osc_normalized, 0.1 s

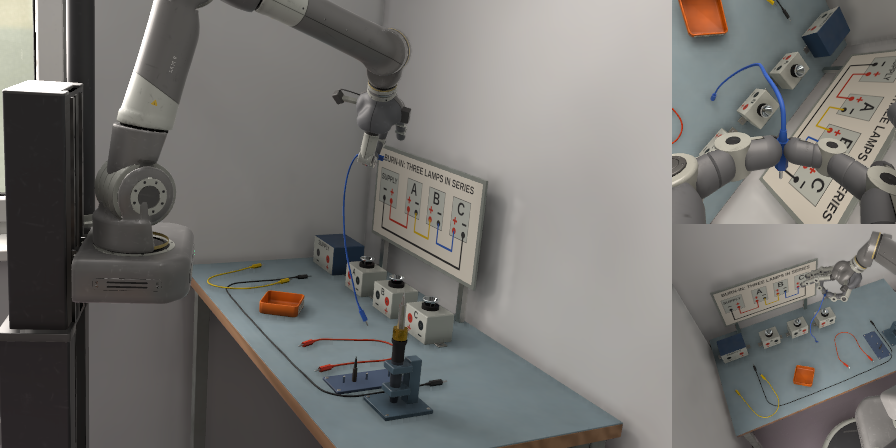R 547 242 1203, 9 55 -83, 44 73 53, 1, tips 0 -14 158, 30 95 176, 0 10 161, -30 95 176. Camera 204 -1486 1487, 15 96 -24, 99 -14 7

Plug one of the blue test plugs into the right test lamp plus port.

[0.034, -0.007, -0.151, 0.013, -0.027, 0.089, 1.00, 0.000, 0.000, 0.000, 0.000, 0.000, 0.000, 0.000, 0.000, 0.000, 0.000, 0.000, 0.000]
